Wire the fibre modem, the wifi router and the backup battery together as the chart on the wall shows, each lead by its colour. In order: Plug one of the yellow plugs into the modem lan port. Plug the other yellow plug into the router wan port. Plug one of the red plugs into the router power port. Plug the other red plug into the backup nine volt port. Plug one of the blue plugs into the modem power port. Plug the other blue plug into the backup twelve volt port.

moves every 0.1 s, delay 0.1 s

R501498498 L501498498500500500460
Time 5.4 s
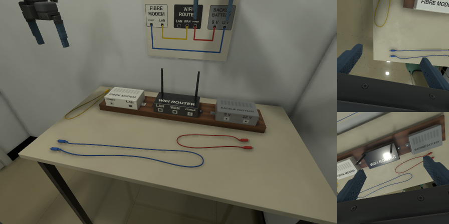C535 R540521431500600500594500465110e598487319 L395539409500600500594500465110e325529313

R501498498 L502503504500500500460
L505511513500500500460e507501514
L507519521501501500460e509503518
L509524525501501500463e510499518
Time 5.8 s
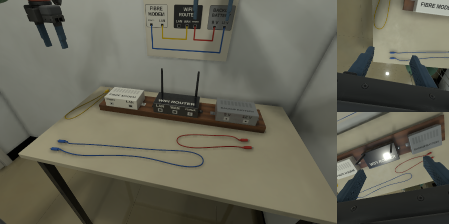C535 R541521431500600500594500465110e598487319 L396542413500600500594500465058e326529315

L510524527502501500500e512493518
L510527531502502499500e514490519
L512532536502503499500e517488522
L513536540503503499500e520487526
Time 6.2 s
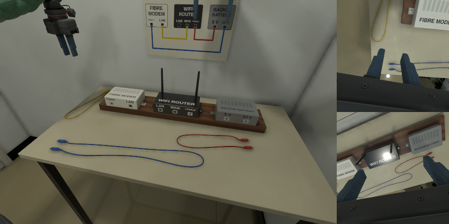C535 R541521431500600500594500465110e598487319 L400554426501600501593500463032e330527321

L515538543503503499500e523488529
L514538542503502499500e525491531
L514538542503502499500e528492533
L514538543503503499500e531493535
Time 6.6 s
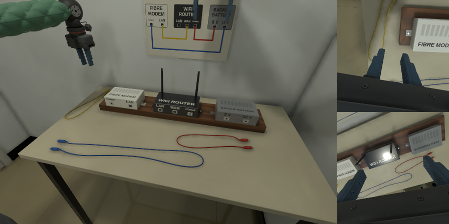C535 R540521431500600500594500465110e598487319 L406571444502600504591500460032e338523331

L514537542503503499500e532497536
L514537542503503499500e534501537
L514538542504502499500e536504538
L513541540504502499500e536509537
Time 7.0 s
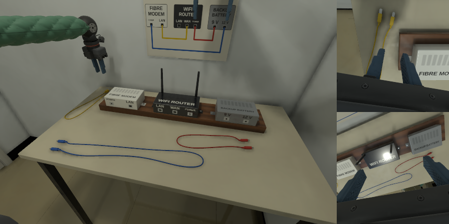C535 R540521431500600500594500465110e598487318 L412588462504600507590500456032e349521343

L511543535503503499500e534515535
L509544526502502499500e527524530
L505540515502501499500e516532522
L502533506e508534515
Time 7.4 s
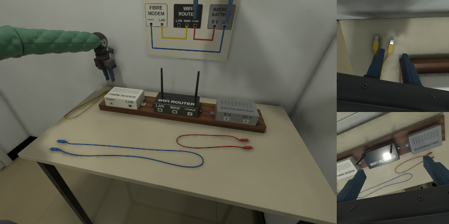C535 R540521431500600500594500465110e597487318 L416607475505599509588500453032e360526354

L501523501e507526512
L501513499
L501505498
hold
